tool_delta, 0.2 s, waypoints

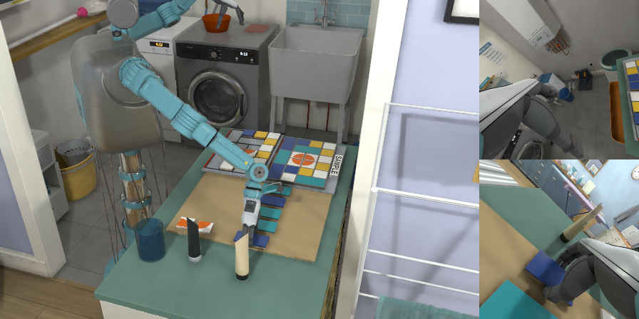R 30 1058 1221, 0 100 0, -31 0 -95, 51, tips 15 13 124, 21 79 125, 4 79 126. L -49 587 2111, 0 100 0, -89 0 -45, 96, tips 15 12 123, 21 -106 124, 4 -106 125. Base. Camera 1084, -1 52 85, 100 1 0

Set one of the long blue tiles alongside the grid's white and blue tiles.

R500500499500500500486t500509499i500496499m500500499 L500500500
